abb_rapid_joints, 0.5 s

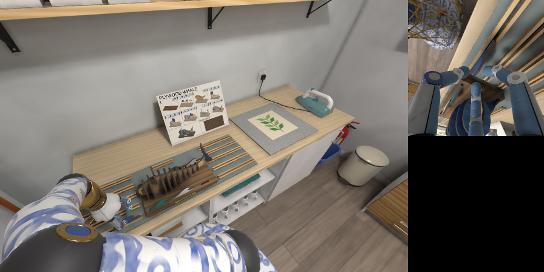R joints -83 40 -55 109 28 56 16, 386 245 85, 0 -19 -98, 100 0 0, 27, tips 0 -21 146, 19 11 147, -18 11 146. Torso joints 521. Base. Camera 13 111 731, 64 -36 -68, -50 -87 0
MoveAbsJ [-83.5,40.4,-54.9,108.8,28.0,55.6,16.3], vmax, fine, tool0;
g_MoveTo 26.6;
Set_thumb [0.0,-20.8,146.2];
Set_index [18.8,10.8,146.6];
Set_middle [-18.4,10.8,146.4];
Set_torso [520.9];
Set_base [0.0,0.0,0.0];

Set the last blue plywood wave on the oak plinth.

MoveAbsJ [-81.8,44.0,-53.1,105.1,28.6,57.0,17.3], vmax, fine, tool0;
g_MoveTo 26.3;
Set_index [18.9,10.8,146.5];
Set_middle [-18.5,10.8,146.4];
Set_base [0.0,-0.1,0.0];
